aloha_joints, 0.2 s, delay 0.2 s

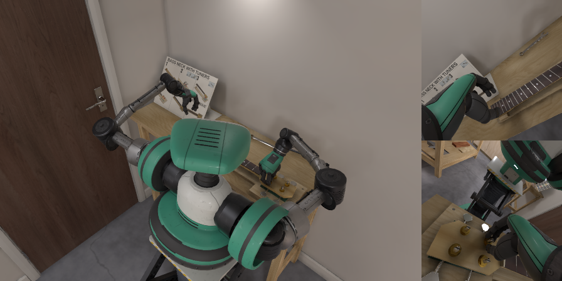R joints 98 15 -101 74 128 -97 -117, 427 -15 922, 0 1 -100, -99 11 0, 8, tips 11 33 124, 24 57 125, 6 56 125, -9 40 60, -21 39 55. L joints 112 103 -84 114 88 -75 11, 417 464 1080, -1 0 -100, -100 1 1, 33, tips 15 -23 124, 23 -71 125, 6 -71 125, -10 -40 66, -21 -39 60. Torso joints 248. Base. Camera -370 -400 1890, 56 51 -65, 68 -73 0
[1.959, 1.796, -1.471, 1.986, 1.544, -1.300, 0.190, 0.35, 0.015, -0.023, 0.124, 0.023, -0.071, 0.125, 0.006, -0.071, 0.125, -0.010, -0.040, 0.066, -0.021, -0.039, 0.060, 1.717, 0.270, -1.758, 1.283, 2.226, -1.694, -2.045, 0.09, 0.011, 0.033, 0.124, 0.024, 0.057, 0.125, 0.006, 0.056, 0.125, -0.009, 0.040, 0.060, -0.021, 0.039, 0.055, 0.248, 0.000, 0.000, 0.000]

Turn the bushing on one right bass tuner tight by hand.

[1.961, 1.795, -1.468, 1.987, 1.544, -1.305, 0.192, 0.35, 0.015, -0.022, 0.124, 0.024, -0.071, 0.125, 0.006, -0.071, 0.125, -0.010, -0.040, 0.066, -0.021, -0.039, 0.060, 1.764, 0.615, -1.801, 1.661, 2.233, -1.087, -1.244, 0.00, 0.019, 0.047, 0.120, 0.022, 0.050, 0.123, 0.005, 0.050, 0.122, -0.010, 0.040, 0.057, -0.021, 0.040, 0.052, 0.247, 0.000, 0.000, 0.000]
